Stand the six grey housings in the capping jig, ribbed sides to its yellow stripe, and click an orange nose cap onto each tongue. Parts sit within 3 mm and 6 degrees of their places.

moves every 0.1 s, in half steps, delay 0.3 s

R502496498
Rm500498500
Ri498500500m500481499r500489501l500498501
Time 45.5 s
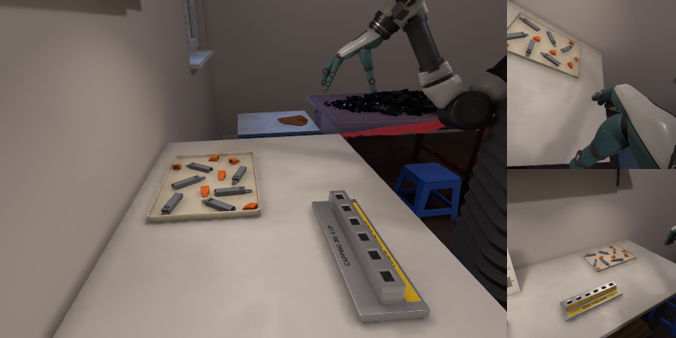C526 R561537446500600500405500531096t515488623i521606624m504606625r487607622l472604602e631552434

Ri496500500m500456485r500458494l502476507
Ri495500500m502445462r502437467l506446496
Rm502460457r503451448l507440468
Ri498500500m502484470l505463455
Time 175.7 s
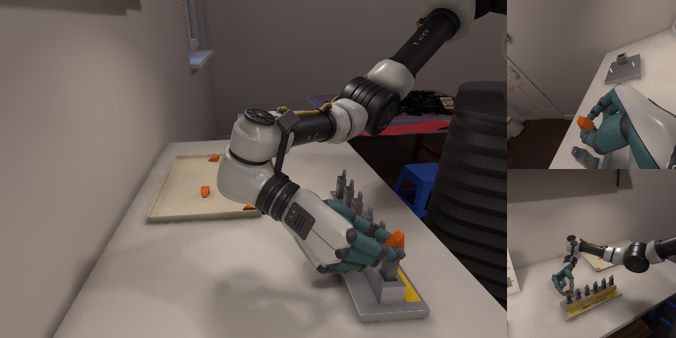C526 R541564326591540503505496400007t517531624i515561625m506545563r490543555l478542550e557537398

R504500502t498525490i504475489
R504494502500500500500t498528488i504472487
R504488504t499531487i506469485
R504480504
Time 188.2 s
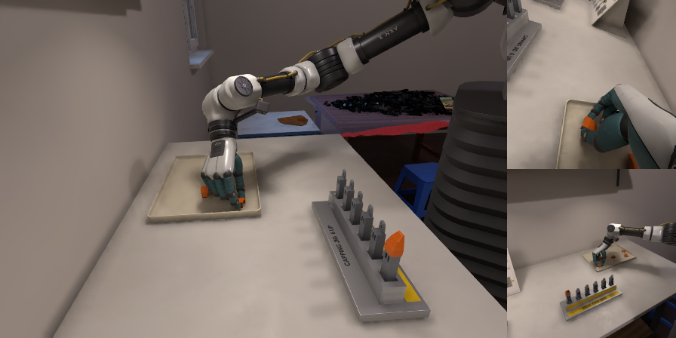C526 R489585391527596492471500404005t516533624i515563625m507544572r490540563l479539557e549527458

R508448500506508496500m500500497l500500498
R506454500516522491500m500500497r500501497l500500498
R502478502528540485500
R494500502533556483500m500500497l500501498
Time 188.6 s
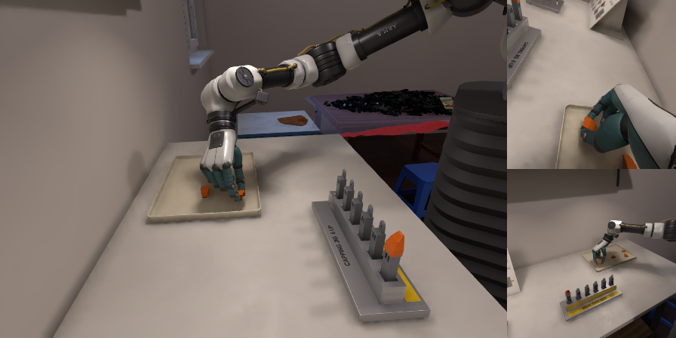C526 R489579391527596493470502405006t516533624i515563625m507544567r490540559l479540554e548524461

R488512500536566487500t502515495i503484495r499501499
R484514497532572493500t502519493i503481493m500501498
R484510495526574497500t502522492i504478492r500501499l500501499
R484506493520574501500t502525490i504475490r500502499
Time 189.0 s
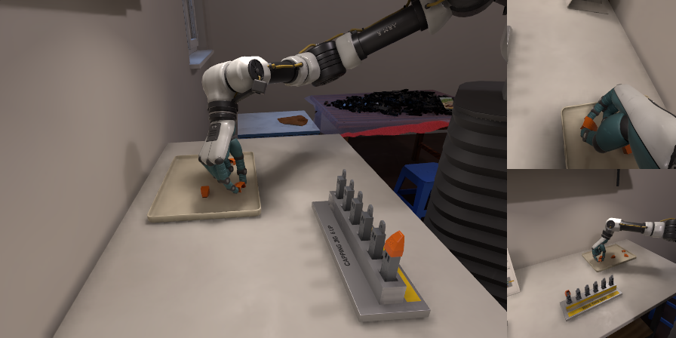C526 R488576392536593501444523420006t516533624i515563625m507544564r490541557l479540552e548524460

R482502493518576505500t503528488i505473488
R484500493514576508500t504531486i506470486
R486498492510576512500
R490498494508576514500
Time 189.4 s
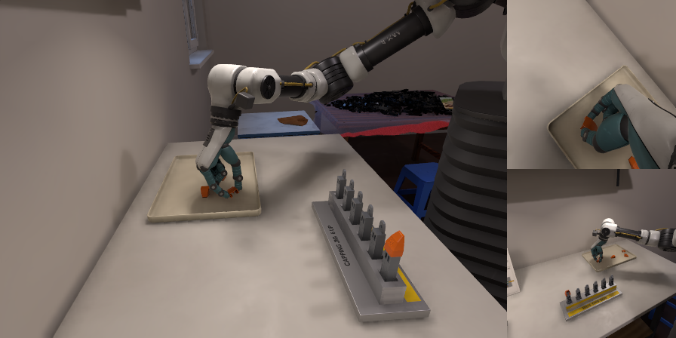C526 R484578390538593498413535464006t515533624i515563625m507545562r490543556l478542551e550533452

R492496496507576518500
R496496498505574520500
R500498500503574522500
R504500502503572524500
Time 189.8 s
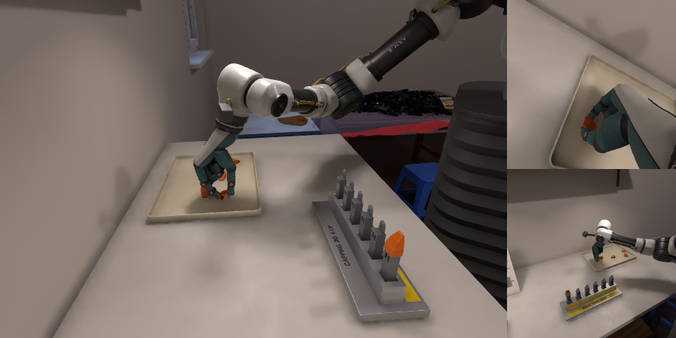C526 R481579389526596487405528517005t516534624i515563625m507545562r490543556l478542551e554541442

R510502504503572528500
R514502506503564528500
R518502505503554526500
R514500504501540520500t503527488i505473488
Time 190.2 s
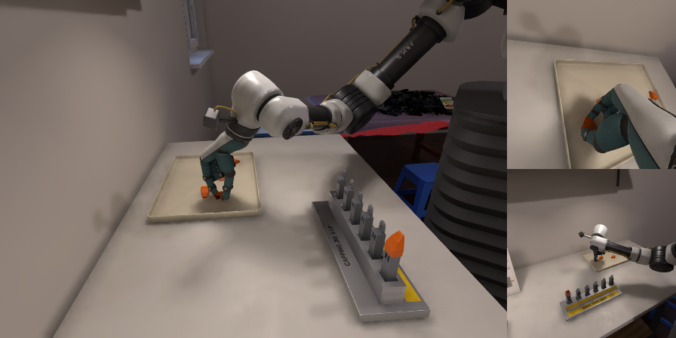C526 R479579388501598481424513564005t516534624i515563625m507545562r490543556l478542551e559548432

R512500502500526514500t502519493i503480493r500500499
R508498500500514508500t501512496i502486496m500500499
hold
hold
